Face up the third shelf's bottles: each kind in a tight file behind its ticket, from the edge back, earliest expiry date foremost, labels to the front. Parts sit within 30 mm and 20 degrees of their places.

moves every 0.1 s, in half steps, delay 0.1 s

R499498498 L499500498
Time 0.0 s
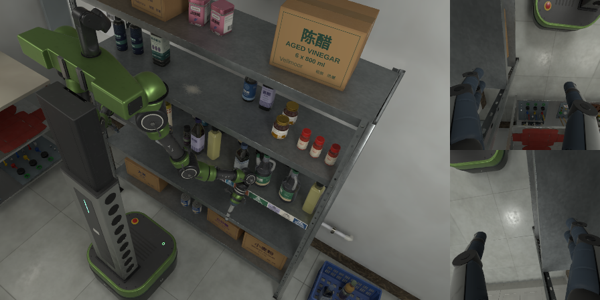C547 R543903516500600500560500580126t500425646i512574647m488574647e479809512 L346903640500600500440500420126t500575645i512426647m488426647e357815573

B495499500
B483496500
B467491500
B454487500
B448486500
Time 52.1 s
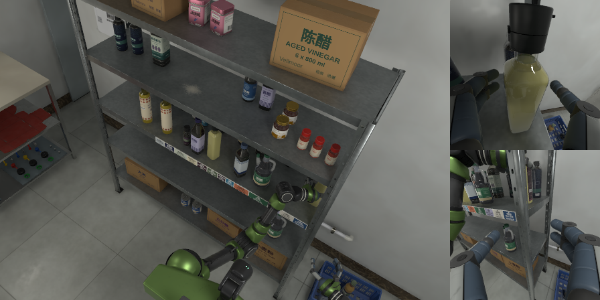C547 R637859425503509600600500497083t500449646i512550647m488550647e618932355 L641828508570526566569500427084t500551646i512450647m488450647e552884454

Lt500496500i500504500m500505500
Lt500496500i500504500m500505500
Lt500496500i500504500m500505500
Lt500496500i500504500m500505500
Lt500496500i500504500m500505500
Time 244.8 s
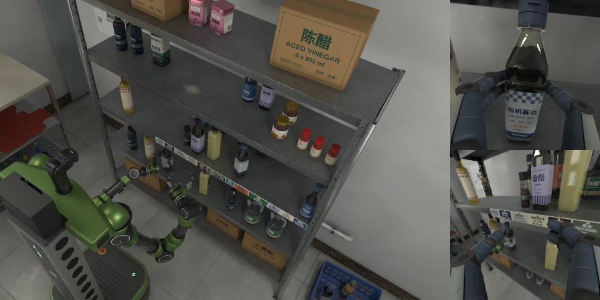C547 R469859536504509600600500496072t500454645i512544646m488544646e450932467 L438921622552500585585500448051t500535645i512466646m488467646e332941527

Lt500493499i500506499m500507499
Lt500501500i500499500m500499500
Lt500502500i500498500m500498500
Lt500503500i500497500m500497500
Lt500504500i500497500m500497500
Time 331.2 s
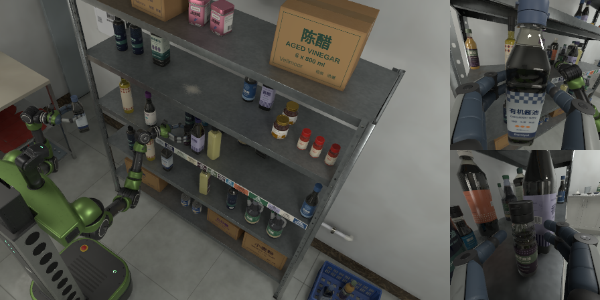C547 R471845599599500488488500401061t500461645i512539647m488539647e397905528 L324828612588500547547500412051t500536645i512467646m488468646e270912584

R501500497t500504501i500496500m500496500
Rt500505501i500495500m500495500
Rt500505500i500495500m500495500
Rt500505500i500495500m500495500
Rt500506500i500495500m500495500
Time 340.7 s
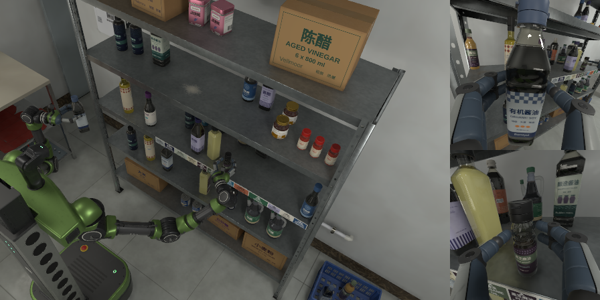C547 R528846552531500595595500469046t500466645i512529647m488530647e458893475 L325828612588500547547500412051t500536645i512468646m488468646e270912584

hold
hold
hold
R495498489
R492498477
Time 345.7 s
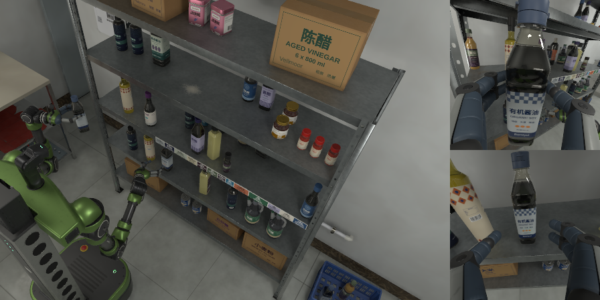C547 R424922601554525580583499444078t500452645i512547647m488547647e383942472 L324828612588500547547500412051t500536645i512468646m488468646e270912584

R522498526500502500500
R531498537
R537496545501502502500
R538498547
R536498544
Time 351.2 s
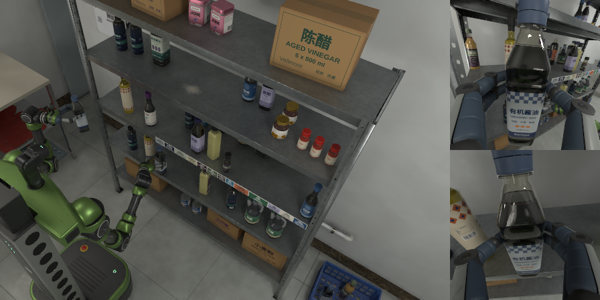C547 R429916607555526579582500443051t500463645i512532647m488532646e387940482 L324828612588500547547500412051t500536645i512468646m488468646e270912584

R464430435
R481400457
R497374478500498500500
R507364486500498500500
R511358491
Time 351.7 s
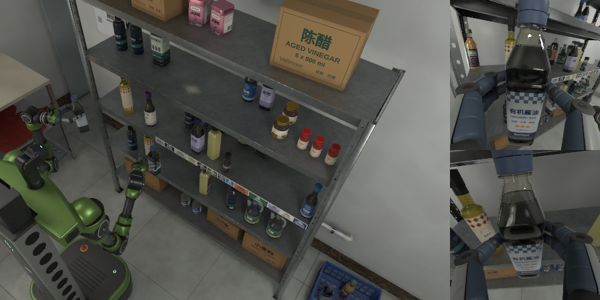C547 R423900597555526580582500443051t500463645i512532647m488532646e385941478 L324828612588500547547500412051t500536645i512468646m488468646e270912584

R511356491502498499500
R511356491
R511356491502498499500
R511356488501498502500
R510356489
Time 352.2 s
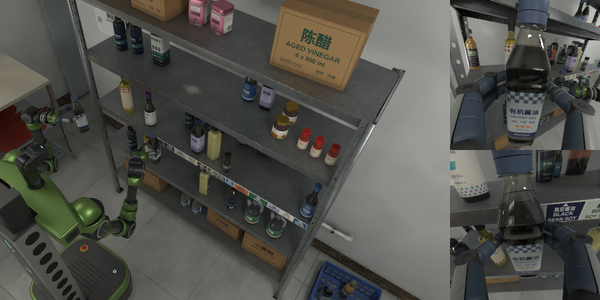C547 R425870596553526581583500445051t500463645i512532647m488532646e394932498 L324828612588500547547500412051t500536645i512468646m488468646e270912584

R510356489500498500500
R510358489502498499500
R511362491502496499500
R510370489
R506394491
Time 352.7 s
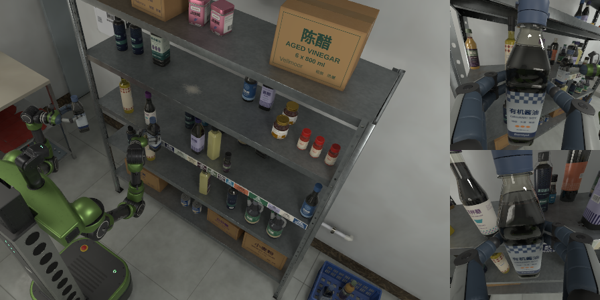C547 R427841594552526582584500446051t500463645i512532647m488532646e405912520 L324828612588500547547500412051t500536645i512468646m488468646e270912584

R506424491
R503458493
hold
R499492496
hold
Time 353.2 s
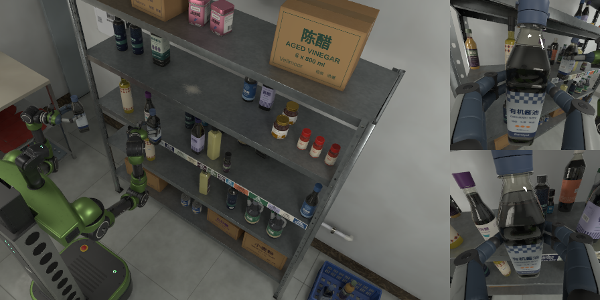C547 R428829594551526582585500447051t500463645i512532647m488532646e410899528 L324828612588500547547500412051t500536645i512468646m488468646e270912584

hold
R508496509
R519496526
R537496552
R550496577
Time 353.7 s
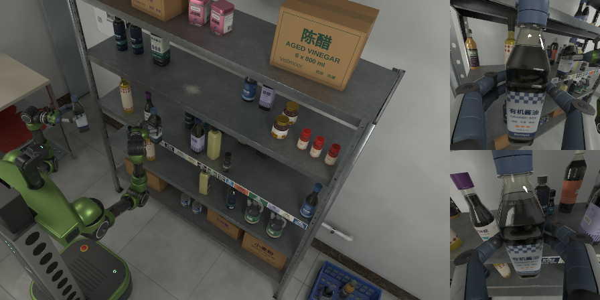C547 R430829597551526582585500447051t500463645i512532647m488532646e410899528 L324828612588500547547500412051t500536645i512468646m488468646e270912584

R560496592
R564496597
R557496587
R551496574
R541498559
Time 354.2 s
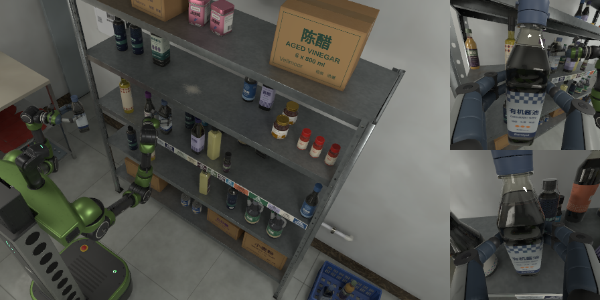C547 R442829616551526582585500447051t500463645i512532647m488532646e413894530 L324828612588500547547500412051t500536645i512468646m488468646e270912584

R533502547502498499500
R523510535
R516516525
R512518514
R506516506500500500500
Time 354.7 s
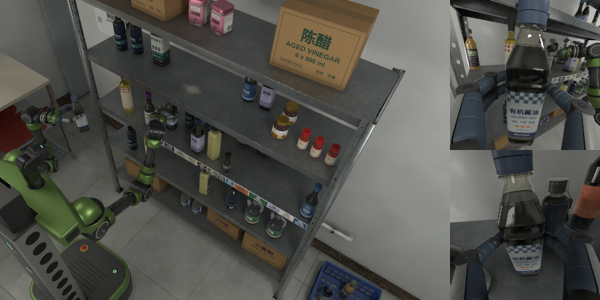C547 R448832627551526582585500447051t500463645i512532647m488532646e415891530 L324828612588500547547500412051t500536645i512468646m488468646e270912584

R503510501
R501504497
hold
R499500496t500521495i500482495m500482495
Rt500507499i500494499m500494499
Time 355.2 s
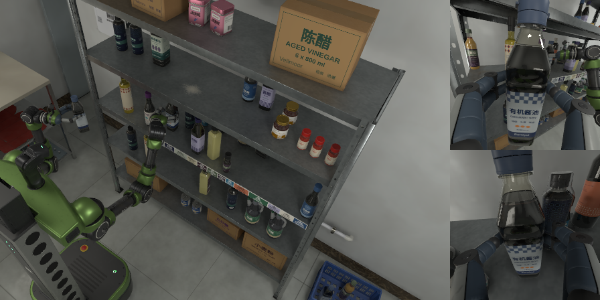C547 R449834627551526582585500447051t500463645i512532647m488532646e415892530 L324828612588500547547500412051t500536645i512468646m488468646e270912584

Rt500499500i500501500m500501500
Rt500498500i500502500m500502500
Rt500497500i500503500m500503500
Rt500497500i500504500m500504500 Li500524492m500524492
Rt500490500i500512500m500512500
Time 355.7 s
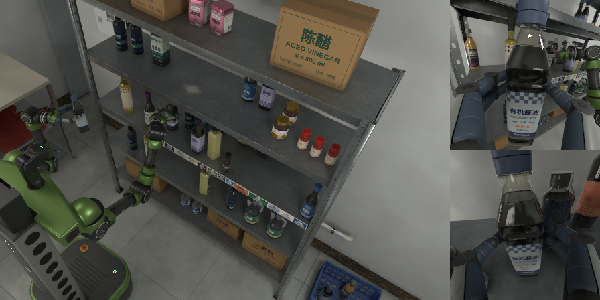C547 R449834627551526582585500447057t500460645i512534647m488534646e415892530 L324828612588500547547500412051t500536645i512468646m488468646e270912584

hold
Rt500496501
hold
hold
hold
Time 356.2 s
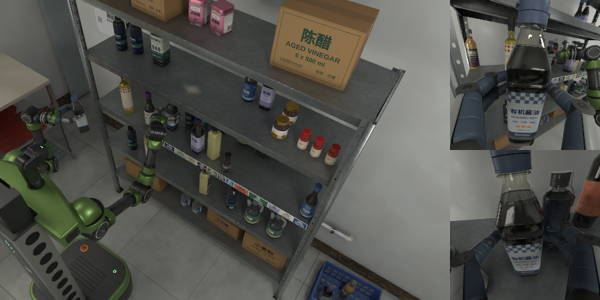C547 R449834627551526582585500447075t500453646i512545647m488545646e415892530 L324828612588500547547500412051t500537645i512468645m488469646e270912584

hold
hold
R501498494
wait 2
R497498488 L516496495502498499500
R491498479 L535496491502496499500
R480498463 L568496484500492500500
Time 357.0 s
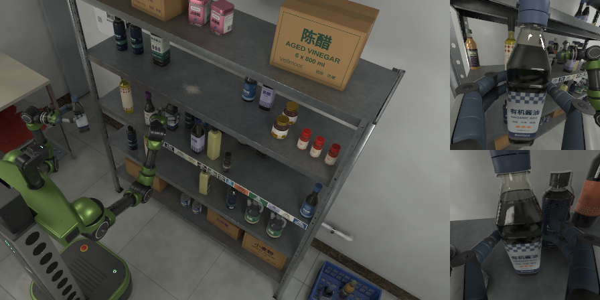C547 R448834626551526582585500447075t500453646i512545647m488545646e415892530 L325828612588500548548500412051t500537645i512468645m488469646e270912584

R470498448 L597496477500488500500
R459498431 L621496473501484502500
R451496418 L632494471500482500500
R444498403 L634494472500482500500
R440500394 L634494472502482499500
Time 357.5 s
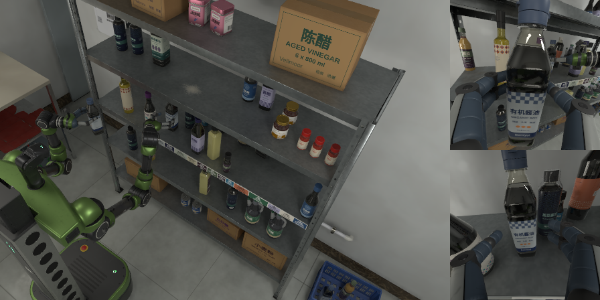C547 R441834614551525582585500447075t500453646i512545647m488545646e413897528 L348828608583500556556500417051t500537645i512468645m488469646e288913585

R447506386500496500500 L636496471502482499500
R460516385502490499500 L636496471500482500500
R483528379505482497500 L638498469500482500500
R501542377507476496500 L638496469500482500500
R514550376508472497500 L639496471500482500500
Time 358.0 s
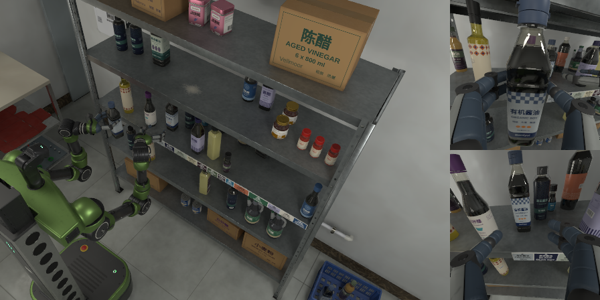C547 R432837590546523586588500453075t500453646i512545647m488545646e412907521 L376828603574500567567500426051t500537645i512468645m488469646e318913576

R520552377508468497500 L637496472503482501500
R520552377509468496500 L636498473503480501500
R520552377509468496500 L636498473503480501500
R520554377511468498500 L636496473500482500500
R521552379511468498500 L632496476500482500500
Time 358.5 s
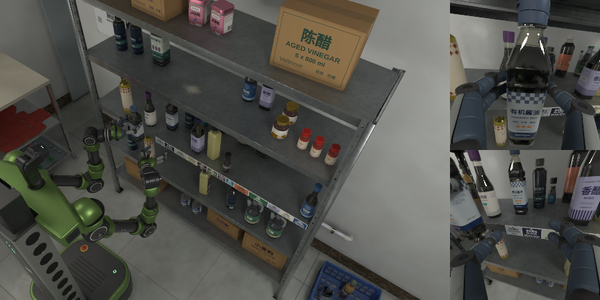C547 R435848565526516595596500473075t500453646i512545647m488545646e422921497 L406828598564500577577501436051t500537645i512468645m488469646e340912558

R521550383511468498500 L619496489502486499500
R518546393509470499500 L604496506502488499500
R513536415507476500500 L580496531
R508526440506484501500 L562496550
R504512466 L546494559
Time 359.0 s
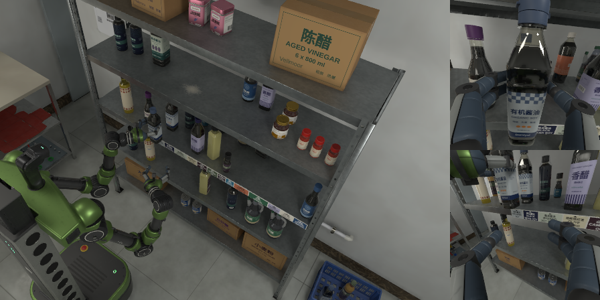C547 R439858543506510599600500494075t500453646i512545647m488545646e421931474 L429828599557500582582501443051t500537645i512468645m488469645e352907548

R502504484502496499500 L538496561
R499500496500498500500 L532498553
L529504548
L524510537
L516516528
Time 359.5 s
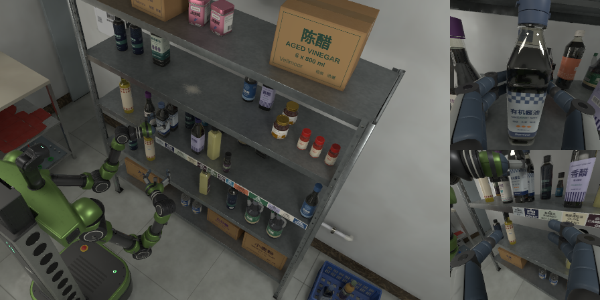C547 R440860540503509600600500497075t500453646i512545647m488545646e420932470 L438829611557500582582501443051t500537645i512468645m488469645e353903553

L509518518
L504518509
L501510504
L497504499
hold
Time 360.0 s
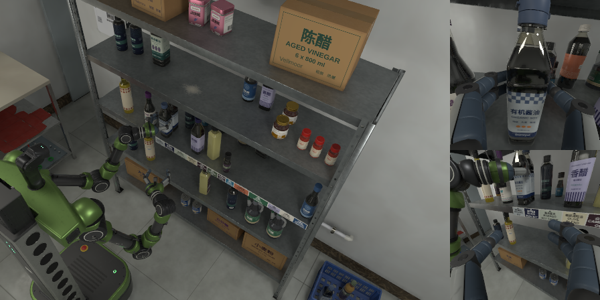C547 R440860540503509600600500497075t500453646i512545647m488545646e420932470 L440833614557500582582501443051t500537645i512468645m488469645e351904554

L496500498t500478495i500517495m500517495
Lt500492499i500506499m500506499
Lt500501500i500499500m500499500
Lt500502500i500498500m500498500
Lt500503500i500497500m500497500
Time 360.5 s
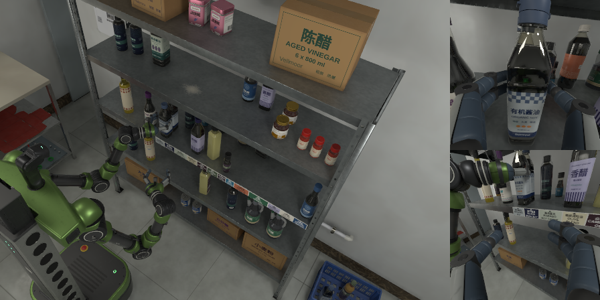C547 R440860540503509600600500497075t500453646i512545647m488545646e420932470 L440833614557500582582501443054t500539645i512467645m488467646e351904554

Lt500503500i500496500m500496500
Lt500509500i500489501m500489501
hold
L497498499t500504500
Lm500496500
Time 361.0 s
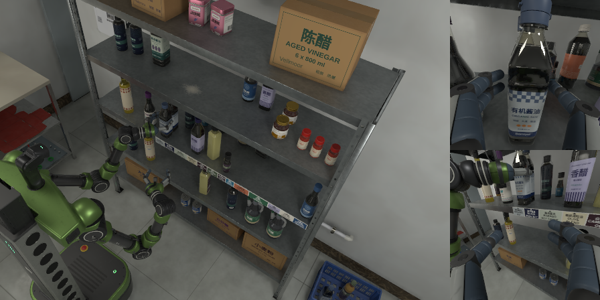C547 R440860540503509600600500497075t500453646i512545647m488545646e420932470 L440833614557500582582501443073t500547646i512457646m488457647e351904554

hold
Li500499500
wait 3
L496498501
R496498501 L494498502
R495498503 L492498503
hold
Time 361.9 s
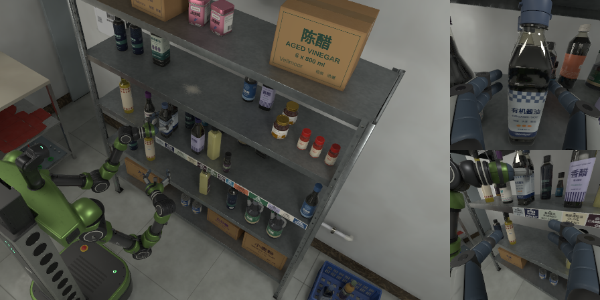C547 R440860540503509600600500497075t500453646i512545647m488545646e420932470 L440833614557500582582501443075t500547645i512455646m488455646e351904554

hold
hold
L492498491500498500500
L485498481
L474498464
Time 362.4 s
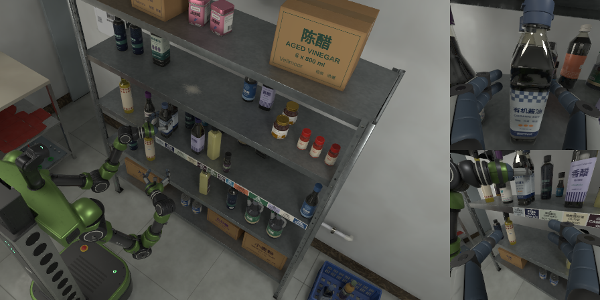C547 R439860540503509600600500497075t500453646i512545647m488545646e420932471 L439833614557500582582501443075t500547645i512455646m488455646e351904554

L464498452
L453498442500502500500
L446498442500504500500
L433502460500512500500
L421504485500520500500t500504500i500495500m500495500
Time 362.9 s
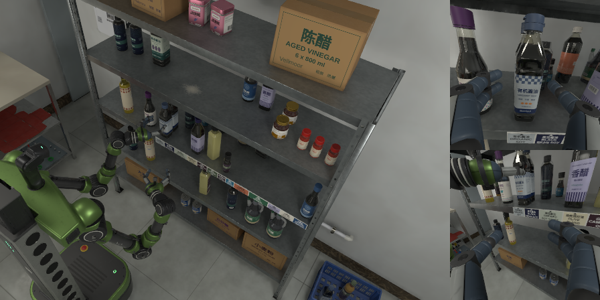C547 R439860540503509600600500497075t500453646i512545647m488545646e420932471 L431833603558500582582501442075t500547645i512455646m488455646e349909550

L402510519500530500500
L391512542499538498500
L383514555499544498500
L381514559500548500500
L380512557500548500500
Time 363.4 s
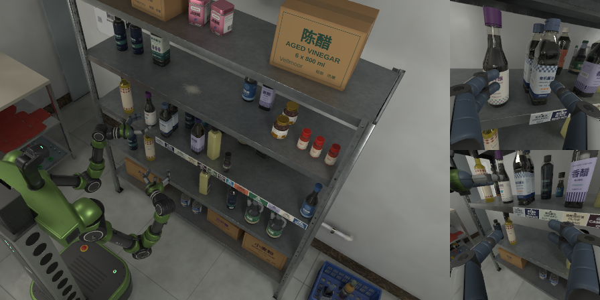C547 R439860540503509600600500497075t500453646i512545647m488545646e420932471 L411836608576500565565500424083t500551646i512451646m488450647e335915560

L381512559500548500500
L386512560500546500500
L399512561499544498500
L436508559499536498500
L474506555499526498500
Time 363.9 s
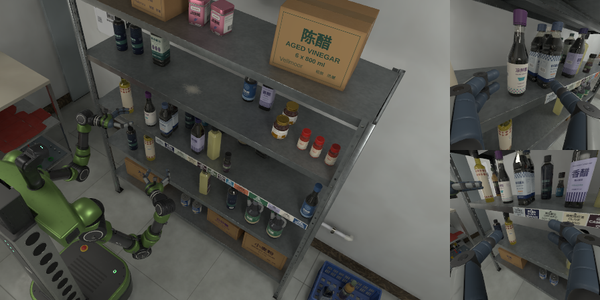C547 R439860540503509600600500497075t500453646i512545647m488545646e420932471 L388839620593500536536500407083t500551646i512451646m488450647e314915577

L510502541500514500500
L526500528
L524498515
L513498508500500500500
hold
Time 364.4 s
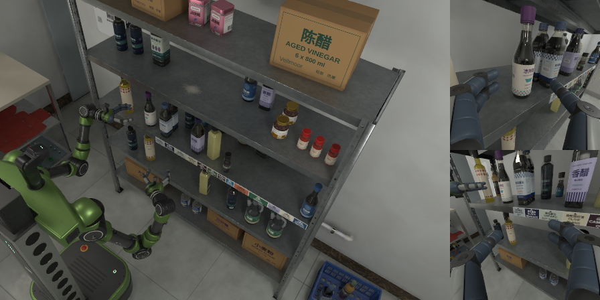C547 R439860540503509600600500497075t500453646i512545647m488545646e420932471 L390840627596500528528500404083t500551646i512450646m488450646e312910582

hold
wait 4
L501500497
hold
hold
hold
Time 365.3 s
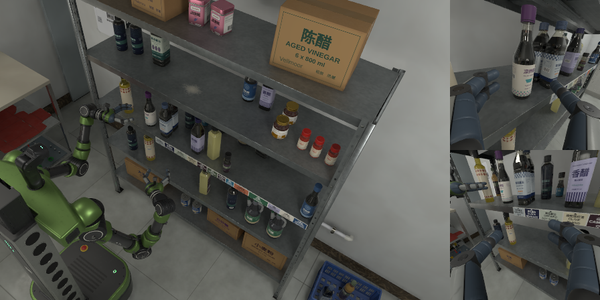C547 R439860540503509600600500497075t500453646i512545647m488545646e420932471 L390840628596500528528500404083t500551646i512450646m488450646e312910582

hold
L506498501
L515498505500502500500
L532498512500504500500
L548498519500506500500
L558498522500506500500
L559498521500506500500
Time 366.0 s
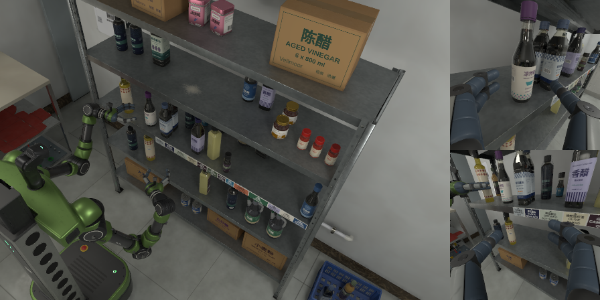C547 R439860540503509600600500497075t500453646i512545647m488545646e420932471 L395840629597500526526500403083t500551646i512450646m488450646e315907583

L555498519
L549496513502502499500
L545496511
L542498509
L539498508500500500500
